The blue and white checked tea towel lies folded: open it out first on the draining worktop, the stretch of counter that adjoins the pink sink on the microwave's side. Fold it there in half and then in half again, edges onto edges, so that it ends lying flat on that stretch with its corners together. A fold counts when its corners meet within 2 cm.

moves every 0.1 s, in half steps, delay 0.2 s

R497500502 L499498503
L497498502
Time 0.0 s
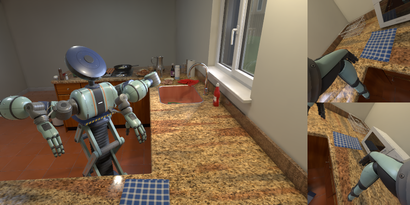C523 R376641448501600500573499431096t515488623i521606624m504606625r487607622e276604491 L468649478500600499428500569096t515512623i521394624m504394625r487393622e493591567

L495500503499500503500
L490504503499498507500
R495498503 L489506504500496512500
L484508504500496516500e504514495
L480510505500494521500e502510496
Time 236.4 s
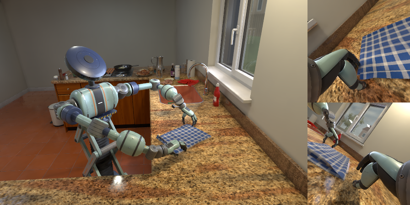C523 R534683489552579534566438542036t515522624i521573625m504572625r488573621e419630478 L564689581500600500412500547058t515489624i521417625m504416625r488416621e496633666

Lt500497501i500502501m500502500r500502500
L499500503t500496501i500503501m500501500r500505500
L503500501t501490500i500506501m500503500r500506500
L504502500t500498500i500504500r499502500
L503502501t500498500i500502500r499503500
L503502501t500488498i500508499m500506499r500505500
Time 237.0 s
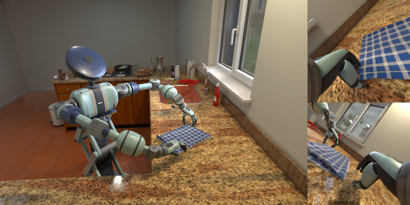C523 R534683489552579534566438542036t515522624i521573625m504572625r488573621e419630478 L564689581500600500411500546053t515486625i521419625m504418625r488420621e497633665

L503500501t500498500i500503500m500503500r500503500
L503500501t500497500i500505500m500505500r500503500
L504500500t500499500i500502500m500501500r500503500
Lt501485497i499507499m500504499r500504500
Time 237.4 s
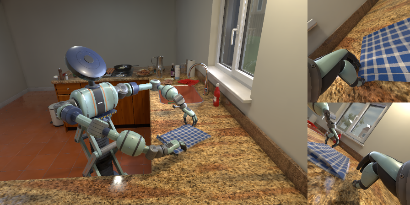C523 R534683489552579534566438542036t515522624i521573625m504572625r488573621e419630478 L565689581500600500411500546039t515477624i521425625m504423625r488424621e497634665

Lt502475493i499512497m500507498r500504500
Lt501481495i499510498m500506499r500503500
Lt500494499i500505500r500504500
Lt499505503r500505500
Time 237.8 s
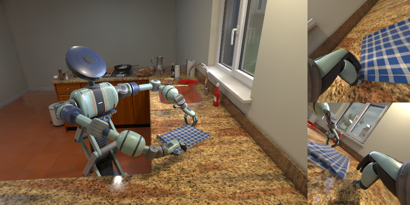C523 R534683489552579534566438542036t515522624i521573625m504572625r488573621e419630478 L566689580500600500411500546023t516467622i521431624m504427624r487428621e498634664

Lt499508504i501498502m500501501r500505500
Lt499507503r500504500
Lm500501501r500503500
Lm500502501r500503500
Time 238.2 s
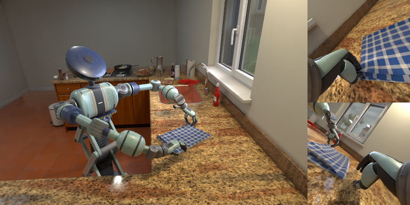C523 R534683489552579534566438542036t515522624i521573625m504572625r488573621e419630478 L566690580500600500411500546015t516463622i521436624m504430624r487433621e498634664

Lt500502500m500501500r500501500
L498498504t500507501i500494501m500497500r500495501
L496496505t500515501i500488501m500491500r500489500
L494496506t500517501i500486501m500489501r500489500
L494496506i500488500m500492500r500489500
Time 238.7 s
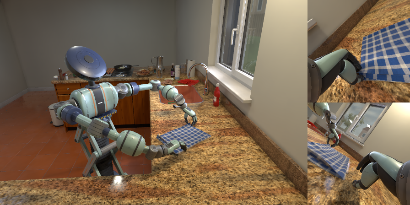C523 R534683489552579534566438542036t515522624i521573625m504572625r488573621e419630478 L566689580500600500411500546020t515469624i521435625m504432625r487436622e498634664

L493496504r500492500
L493496504i500498500r500495500
L494494506
L494492506i500501500
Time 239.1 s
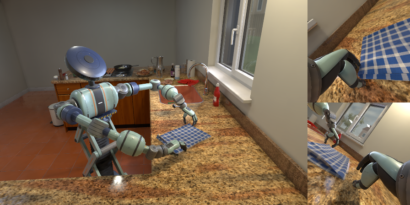C523 R534683489552579534566438542036t515522624i521573625m504572625r488573621e419630478 L565689581500600500411500546049t515485625i521420626m504421625r487422622e497634665

L496492505
L497492502
hold
hold
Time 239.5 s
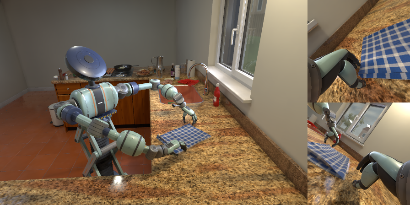C523 R534683489552579534566438542036t515522624i521573625m504572625r488573621e419630478 L564687581500600500411500546050t515486625i521420626m504421625r487420622e497633666

hold
L504496500500498500500t500499500i500501500r500502500
L511494496501498502500t500494500i500503500m500501500
L515496494501504502500t500498500i500502500
L513500495501508502500t500495500i500503500m500502500
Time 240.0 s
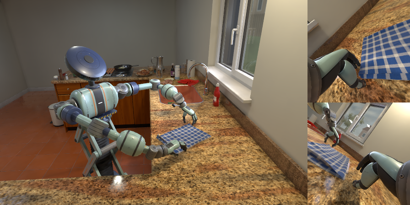C523 R534683489552579534566438542036t515522624i521573625m504572625r488573621e419630478 L564687581500600500411500546050t515486625i521421625m504421625r487420622e497633665

L506506499500506500500t500501500i500500499m500501500
L501508502i500499500
L498506504i500499500
hold
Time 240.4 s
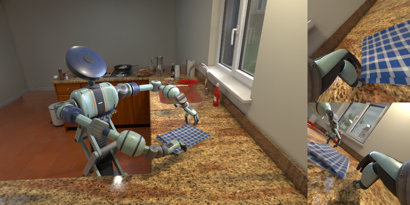C523 R534683489552579534566438542036t515522624i521573625m504572625r488573621e419630478 L567687579498600501413498549044t515482625i521424625m504422625r487422622e499635662

Lt500501500
hold
hold
L496498500
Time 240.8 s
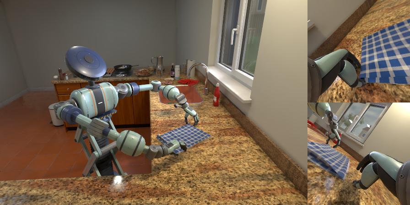C523 R534683489552579534566438542036t515522624i521573625m504572625r488573621e419630478 L567688579499600501413498549046t515483625i521422625m504422625r487422622e499635662

L493500499
L495500499
hold
hold
hold
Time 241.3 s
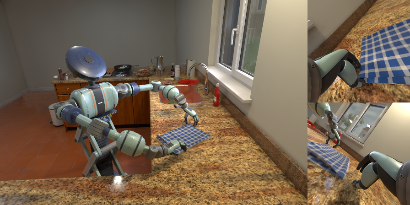C523 R534683489552579534566438542036t515522624i521573625m504572625r488573621e419630478 L567688579498600501413498549046t515484625i521422625m504422625r487422622e499635662

hold
L498500504
L498502504
L498504504
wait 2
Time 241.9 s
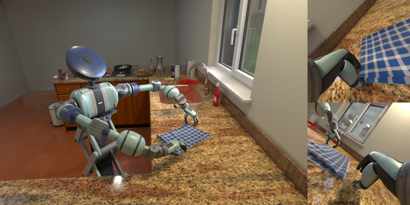C523 R534683489552579534566438542036t515522624i521573625m504572625r488573621e419630478 L567689579499600501413498549046t515484625i521422625m504422625r487422622e499636662

hold
hold
L498502501
hold
L498502504
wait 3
L498504504
L498504504499500498500
hold
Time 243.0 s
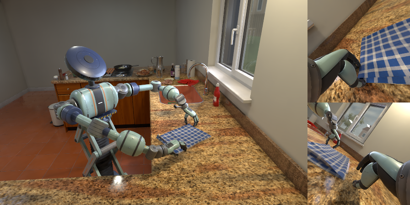C523 R534683489552579534566438542036t515522624i521573625m504572625r488573621e419630478 L567689579499600501413499549046t515484625i521423625m504422625r487422622e499636662

L498502504500502500500
L499502503500506500500
L500504504500510500500
L500504504501514502500
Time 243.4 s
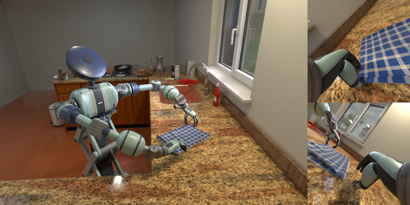C523 R534683489552579534566438542036t515522624i521573625m504572625r488573621e419630478 L567689579500600500414500550046t515484625i521423625m504422625r487422622e498635663

L500502504501514502500
L500504504500514500500
L500504504500514500500i500499501
L500504504500514500500
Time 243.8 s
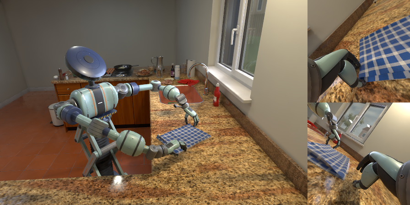C523 R534683489552579534566438542036t515522624i521573625m504572625r488573621e419630478 L567689579500600500419500558046t515484625i521423625m504422625r487422622e498635663

L500504504500512500500
L500504504501508502500
L499504503
Li500498500
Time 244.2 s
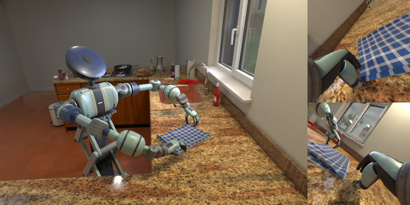C523 R534683489552579534566438542036t515522624i521573625m504572625r488573621e419630478 L568689580500600500425500566046t515484625i521423626m504422625r487422622e498635664

hold
Lt500501500i500497500m500499500r500499500
L498500501t500502500i500496500r500498500
L497496502502498499500
L491494505499486498500i500496499m500499500r500499500
L485494511498472497500
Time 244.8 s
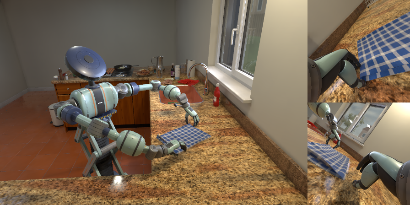C523 R534683489552579534566438542036t515522624i521573625m504572625r488573621e419630478 L568689580499600500425499566048t515485625i521421626m504422625r487421622e498635663

L483496510498466497500i500501500
L485496506499468498500
L492500502499480498500
L498504501i500501500
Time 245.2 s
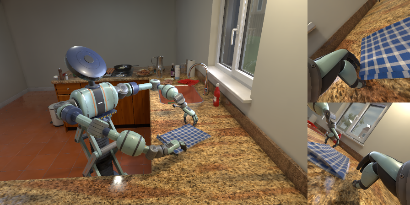C523 R534683489552579534566438542036t515522624i521573625m504572625r488573621e419630478 L565689581502600499413502550051t515486625i521419625m504421625r487420622e497633665

hold
L497500502
hold
hold
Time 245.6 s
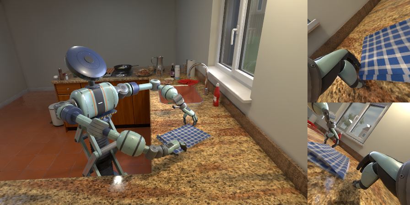C523 R534683489552579534566438542036t515522624i521573625m504572625r488573621e419630478 L565689581502600499410502544050t515486625i521421625m504421625r487420622e497634665

hold
L499500503
L498502504
L498504504
hold
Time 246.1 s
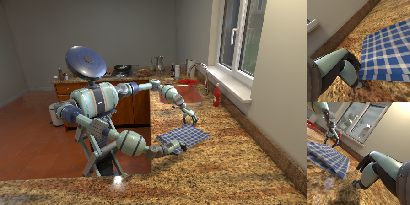C523 R534683489552579534566438542036t515522624i521573625m504572625r488573621e419630478 L565689581502600499410502545050t515486625i521421625m504421625r487420622e497634665

L497504502
hold
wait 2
L497504502501500502500
L497504502500500504500i500501500
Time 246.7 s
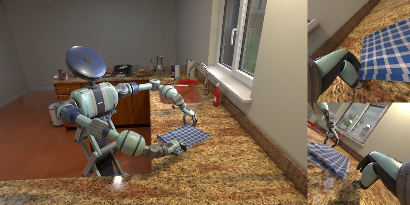C523 R534683489552579534566438542036t515522624i521573625m504572625r488573621e419630478 L565690581502600499410502545050t515485625i521420625m504421625r487420622e497634665

hold
L497504502
Li501501500
hold
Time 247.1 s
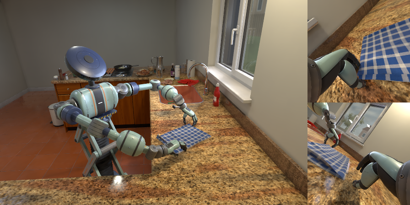C523 R534683489552579534566438542036t515522624i521573625m504572625r488573621e419630478 L565690581500600499410500545050t515485625i521420625m504421625r487420622e497634665

hold
L501504502t500499500r500502500
L503504501t500494499i500503500m500502500r500506500
L504504500t501483497i499508499m500505499
L506506499499500498500t501479496i499510499m500506499
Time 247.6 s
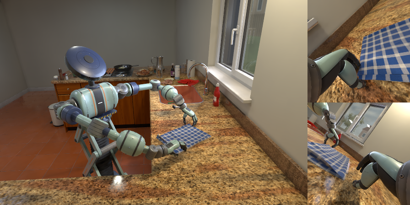C523 R534683489552579534566438542036t515522624i521573625m504572625r488573621e419630478 L565690580500600499410500545050t515486625i521421625m504421625r487421622e497634665

L506504499t502474493i499515497m500509498r500504500
L504504500t502476492i500517496m500510498r500505500
Lt501485496i500512498r500506500
Lt500499501i500504500m500505500r500507500
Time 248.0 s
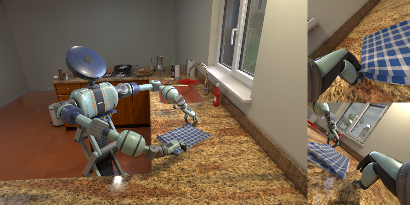C523 R534683489552579534566438542036t515522624i521573625m504572625r488573621e419630478 L566690580501600499411501545022t516466621i520431624m504427624r487426622e498635664

Lt499507504i500500501m500502501r500507500
Lt499509505i500499502r500506500
Lt499509504i500498502m500501501r500504500
Lt499507503i500497502r500503500
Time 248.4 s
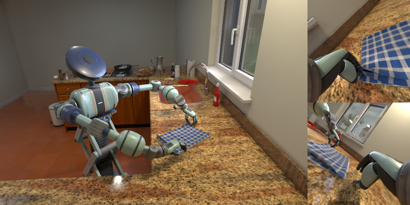C523 R534683489552579534566438542036t515522624i521573625m504572625r488573621e419630478 L567690579501600499411501545005t516458620i520440623m504435624r487436622e498635663

Lm500501501r500503500
Lt500504501
Lt500504501r500502500
Lt500505501
L499498503i501497501
L499492503503500501500
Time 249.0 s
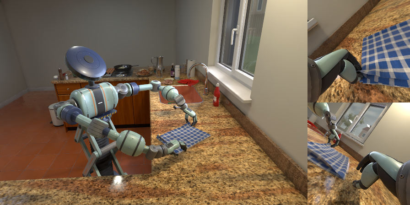C523 R534683489552579534566438542036t515522624i521573625m504572625r488573621e419630478 L567690579501600499411501545010t516463622i520440624m504436625r487441622e498635663

L496490505t499504501
L490490506i500499501
L488492507t500504501i500497501m500497501r500497500
L490494506t500510501i500491501m500491501r500490500
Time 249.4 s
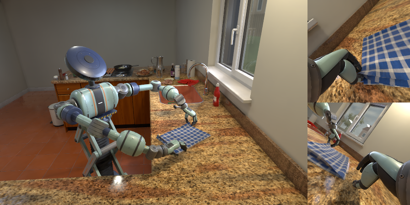C523 R534683489552579534566438542036t515522624i521573625m504572625r488573621e419630478 L566689580500600500411500545016t515468623i521437625m504436625r487441622e498635663

L492496507t500515501i500486500m500487500r500486500
L492498507t500514500i500488500m500488500
L491500508r500489500
L490498506m500497500r500492500
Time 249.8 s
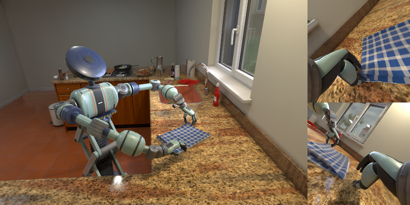C523 R534683489552579534566438542036t515522624i521573625m504572625r488573621e419630478 L565688581501600500411500545037t515479625i521427626m504427625r487430622e497634665

L490496506t500501500
L490496506
L492498507
L494498506
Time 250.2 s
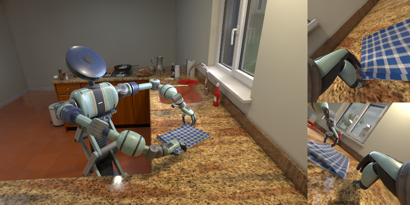C523 R534683489552579534566438542036t515522624i521573625m504572625r488573621e419630478 L563688581501600500411500545048t515485624i521422626m504422625r487421622e496633666

hold
L495496503
hold
hold
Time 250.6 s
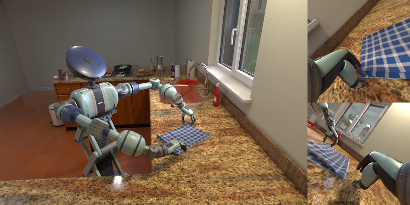C523 R534683489552579534566438542036t515522624i521573625m504572625r488573621e419630478 L562688582501600500411500545048t515485624i521422626m504422625r487421622e496632667

L499498503499510503500
L498498504501524502500
L498498501500532500500
L497500499500534500500
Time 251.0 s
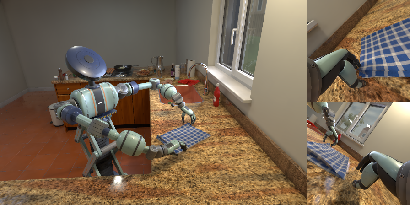C523 R534683489552579534566438542036t515522624i521573625m504572625r488573621e419630478 L562687582499600500413499550048t515485624i521422626m504422625r487421622e496632667

L497500499500534500500
L495502503501534502500
L493504511501528502500
L491502517500520500500
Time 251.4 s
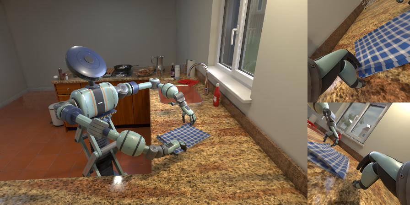C523 R534683489552579534566438542036t515522624i521573625m504572625r488573621e419630478 L562688581499600501429499571048t515485624i521422626m504422625r487421622e495631667

L490500522499514498500
L488500523
L487500521500502500500
L487500521
